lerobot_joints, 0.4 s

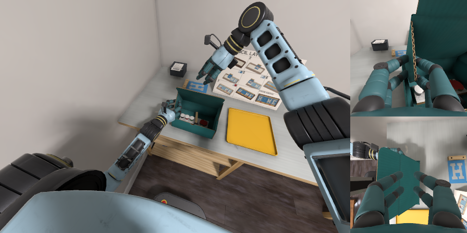R joints 89 0 -53 45 85 -95 46, 579 53 289, -2 49 -87, 100 -2 -4, 20, tips 19 -18 131, 19 18 131, -19 18 131, -19 -18 131. L joints -10 14 -13 117 -3 -17 104, 555 159 120, 97 -23 -7, -23 -97 0, 0, tips 18 7 131, 19 -6 130, -19 -6 130, -19 7 130. Torso joints 674. Base. Camera 125 25 568, 59 20 -78, 32 -95 0
{"right_j1.pos": 88.6, "right_j2.pos": -0.4, "right_j3.pos": -53.2, "right_j4.pos": 44.7, "right_j5.pos": 84.5, "right_j6.pos": -95.2, "right_j7.pos": 45.9, "right_grip.pos": 18, "right_thumb_x.pos": 18.6, "right_thumb_y.pos": -18.3, "right_thumb_z.pos": 131.2, "right_index_x.pos": 18.6, "right_index_y.pos": 17.9, "right_index_z.pos": 130.9, "right_middle_x.pos": -18.6, "right_middle_y.pos": 17.9, "right_middle_z.pos": 130.9, "right_ring_x.pos": -18.6, "right_ring_y.pos": -17.7, "right_ring_z.pos": 130.6, "left_j1.pos": -10.4, "left_j2.pos": 14.0, "left_j3.pos": -12.6, "left_j4.pos": 116.7, "left_j5.pos": -3.2, "left_j6.pos": -17.4, "left_j7.pos": 104.4, "left_grip.pos": 0, "left_thumb_x.pos": 18.5, "left_thumb_y.pos": 6.9, "left_thumb_z.pos": 130.5, "left_index_x.pos": 18.6, "left_index_y.pos": -5.7, "left_index_z.pos": 129.7, "left_middle_x.pos": -18.6, "left_middle_y.pos": -6.0, "left_middle_z.pos": 129.6, "left_ring_x.pos": -18.6, "left_ring_y.pos": 6.6, "left_ring_z.pos": 130.4, "t1.pos": 673.8, "forward.pos": 0.0, "left.pos": 0.0, "turn_left.pos": 0.0}

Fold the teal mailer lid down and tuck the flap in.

{"right_j1.pos": 90.6, "right_j2.pos": -6.1, "right_j3.pos": -54.4, "right_j4.pos": 38.0, "right_j5.pos": 82.4, "right_j6.pos": -92.9, "right_j7.pos": 43.6, "right_grip.pos": 18, "right_thumb_x.pos": 18.6, "right_thumb_y.pos": -19.1, "right_thumb_z.pos": 130.4, "right_index_x.pos": 18.6, "right_index_y.pos": 17.8, "right_index_z.pos": 130.9, "right_middle_x.pos": -18.6, "right_middle_y.pos": 18.7, "right_middle_z.pos": 131.2, "right_ring_x.pos": -18.6, "right_ring_y.pos": -17.7, "right_ring_z.pos": 130.6, "left_j1.pos": -10.3, "left_j2.pos": 14.1, "left_j3.pos": -12.6, "left_j4.pos": 116.4, "left_j5.pos": -3.0, "left_j6.pos": -17.1, "left_j7.pos": 104.6, "left_grip.pos": 0, "left_thumb_x.pos": 18.5, "left_thumb_y.pos": -14.5, "left_thumb_z.pos": 117.5, "left_index_x.pos": 18.6, "left_index_y.pos": 22.3, "left_index_z.pos": 111.7, "left_middle_x.pos": -18.6, "left_middle_y.pos": 21.2, "left_middle_z.pos": 112.4, "left_ring_x.pos": -18.6, "left_ring_y.pos": -25.3, "left_ring_z.pos": 107.4, "t1.pos": 673.7, "forward.pos": 0.0, "left.pos": 0.0, "turn_left.pos": 0.0}
